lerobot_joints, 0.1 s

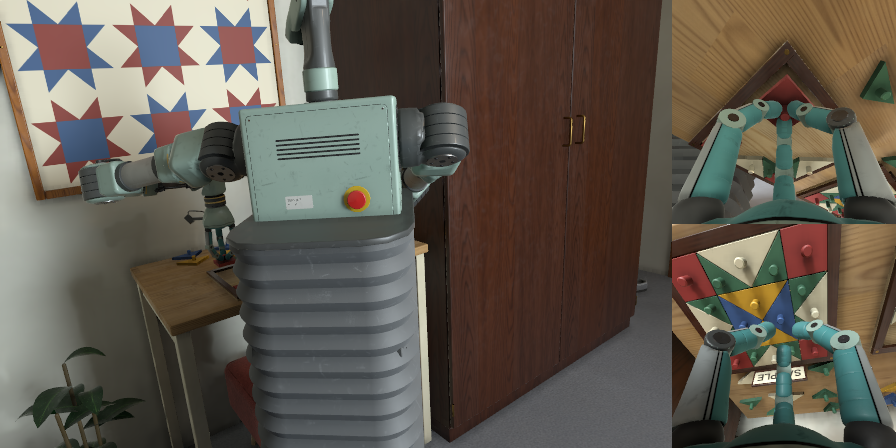R joints 61 -7 -48 73 152 161 75, 524 58 99, 0 0 -100, 0 100 0, 22, tips 0 -19 146, 16 9 146, -16 9 146. L joints 47 78 -59 125 -135 103 42, 345 394 64, 0 0 -100, 87 49 0, 8, tips 0 13 146, 10 -6 146, -10 -5 146. Torso joints 323. Base. Camera -844 -152 462, 95 16 -26, 15 -99 -9
{"right_j1.pos": 60.8, "right_j2.pos": -7.3, "right_j3.pos": -48.2, "right_j4.pos": 73.1, "right_j5.pos": 151.9, "right_j6.pos": 160.9, "right_j7.pos": 75.5, "right_grip.pos": 15, "right_thumb_x.pos": 0.0, "right_thumb_y.pos": -19.0, "right_thumb_z.pos": 146.3, "right_index_x.pos": 16.4, "right_index_y.pos": 9.4, "right_index_z.pos": 146.1, "right_middle_x.pos": -16.4, "right_middle_y.pos": 9.4, "right_middle_z.pos": 146.1, "left_j1.pos": 47.0, "left_j2.pos": 77.9, "left_j3.pos": -58.7, "left_j4.pos": 125.0, "left_j5.pos": -135.5, "left_j6.pos": 103.3, "left_j7.pos": 42.5, "left_grip.pos": 5, "left_thumb_x.pos": 0.0, "left_thumb_y.pos": 12.8, "left_thumb_z.pos": 145.5, "left_index_x.pos": 9.7, "left_index_y.pos": -5.5, "left_index_z.pos": 145.8, "left_middle_x.pos": -10.0, "left_middle_y.pos": -5.4, "left_middle_z.pos": 145.8, "t1.pos": 323.5, "forward.pos": 0.0, "left.pos": 0.0, "turn_left.pos": 0.0}

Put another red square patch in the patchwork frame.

{"right_j1.pos": 60.8, "right_j2.pos": -7.3, "right_j3.pos": -48.2, "right_j4.pos": 73.0, "right_j5.pos": 151.9, "right_j6.pos": 160.9, "right_j7.pos": 75.5, "right_grip.pos": 15, "right_thumb_x.pos": 0.0, "right_thumb_y.pos": -18.8, "right_thumb_z.pos": 146.3, "right_index_x.pos": 16.7, "right_index_y.pos": 9.5, "right_index_z.pos": 146.2, "right_middle_x.pos": -16.7, "right_middle_y.pos": 9.5, "right_middle_z.pos": 146.2, "left_j1.pos": 45.5, "left_j2.pos": 77.5, "left_j3.pos": -59.1, "left_j4.pos": 124.0, "left_j5.pos": -135.9, "left_j6.pos": 101.3, "left_j7.pos": 43.2, "left_grip.pos": 0, "left_thumb_x.pos": 0.0, "left_thumb_y.pos": 7.8, "left_thumb_z.pos": 143.5, "left_index_x.pos": 3.7, "left_index_y.pos": -1.5, "left_index_z.pos": 142.8, "left_middle_x.pos": -5.0, "left_middle_y.pos": -1.4, "left_middle_z.pos": 142.8, "t1.pos": 323.5, "forward.pos": 0.0, "left.pos": -0.1, "turn_left.pos": 0.0}
